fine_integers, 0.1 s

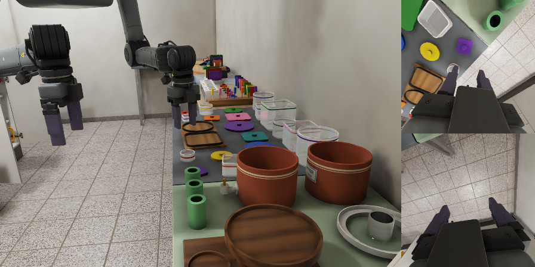R 288 -348 254, 0 0 -100, 41 -91 0, 94. L 414 5 182, -1 0 -100, -53 -85 1, 46. Base. Camera 873 -836 488, -41 85 -34, 91 42 -4
28844,-34760,25427,-30690,-6537,-15,9400,41392,481,18178,30184,-8578,-96,4619,0,0,0

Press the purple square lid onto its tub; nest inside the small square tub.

29018,-34987,25666,-30638,-6759,-10,9400,43541,630,15413,29500,-10864,35,4619,4,4,0
